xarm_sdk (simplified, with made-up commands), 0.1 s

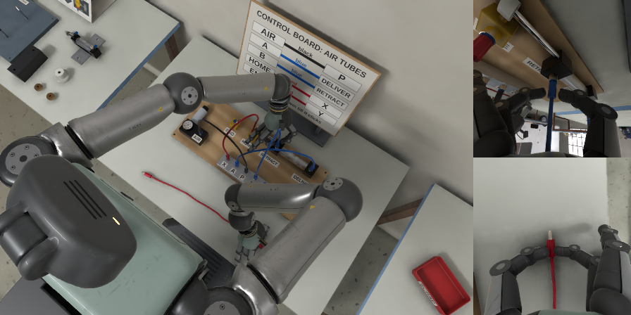R 258 -222 10, -8 -37 -92, -100 2 8, 6, tips 0 -14 129, 23 79 145, 0 10 130, -23 92 138. L 576 -72 77, -36 -33 -87, 72 -70 -3, 17, tips 0 18 129, 23 -103 129, 0 -17 131, -23 -102 129. Base. Camera 177 -206 1182, 23 19 -95, 60 -80 -1
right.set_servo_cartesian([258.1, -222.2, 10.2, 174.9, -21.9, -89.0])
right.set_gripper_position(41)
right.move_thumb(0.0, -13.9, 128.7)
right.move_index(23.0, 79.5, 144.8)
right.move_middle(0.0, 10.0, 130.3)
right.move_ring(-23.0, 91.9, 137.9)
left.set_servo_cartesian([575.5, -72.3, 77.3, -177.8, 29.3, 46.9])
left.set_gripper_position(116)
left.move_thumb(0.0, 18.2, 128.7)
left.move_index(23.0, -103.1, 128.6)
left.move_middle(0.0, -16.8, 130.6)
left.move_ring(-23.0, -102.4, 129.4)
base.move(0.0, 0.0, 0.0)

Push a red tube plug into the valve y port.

right.set_servo_cartesian([263.7, -218.2, 34.3, 176.2, -20.3, -90.0])
right.set_gripper_position(0)
right.move_thumb(0.0, 1.1, 118.6)
right.move_index(23.0, 79.3, 144.9)
right.move_middle(0.0, -11.8, 114.9)
right.move_ring(-23.0, 85.9, 141.9)
left.set_servo_cartesian([584.0, -66.5, 96.9, -177.7, 29.3, 46.9])
left.set_gripper_position(118)
left.move_thumb(0.0, 18.9, 128.2)
left.move_index(23.0, -103.6, 128.9)
left.move_middle(0.0, -16.4, 130.2)
left.move_ring(-23.0, -102.1, 129.6)
